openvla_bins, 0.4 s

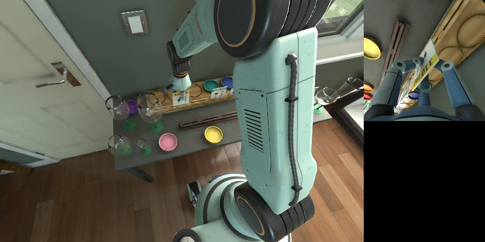R -6 -119 722, 0 49 87, -24 -85 48, 0, tips 0 -8 146, 5 4 145, -5 4 146. Base. Head -14 62. Camera 717, 0 -47 -88

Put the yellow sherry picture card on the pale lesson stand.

120 124 150 129 128 128 84 128 128 128 128 128 128 128 128 128 128 128 128 128 128
